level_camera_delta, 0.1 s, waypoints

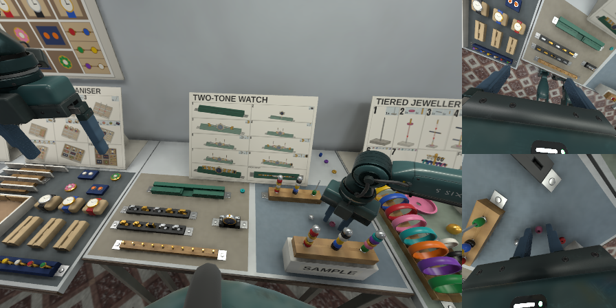R 291 471 266, 0 100 0, 73 0 -68, 29. L -300 203 257, 0 100 1, 99 0 11, 110. Base. Camera 492, 0 64 77, 100 0 0

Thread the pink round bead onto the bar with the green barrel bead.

R500505500500500500500 L500500500499500499500 B500500500
